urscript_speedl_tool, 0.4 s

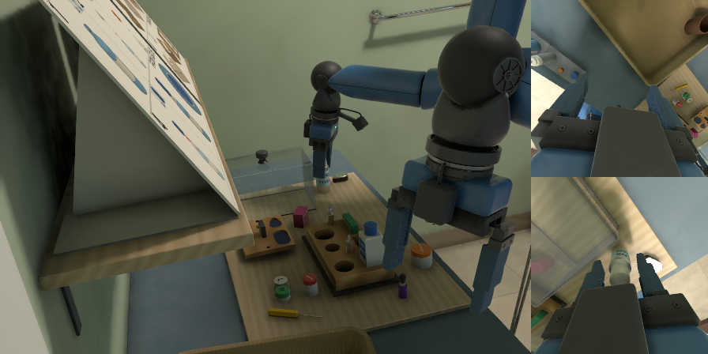R 73 538 1212, -13 99 5, 32 0 95, 53. L 140 358 487, -20 98 -6, -69 -9 72, 94. Base. Camera 1412, -5 41 91, 99 12 0

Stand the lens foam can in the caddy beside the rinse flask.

speedl(in_tool([-0.003, -0.001, 0.022, 0.00, 0.00, 0.00]), a=5) # right
rq_move(220) # right
speedl(in_tool([0.000, 0.000, 0.000, 0.00, 0.00, 0.00]), a=5) # left
rq_move(0) # left
set_base([0.000, 0.000, 0.000])
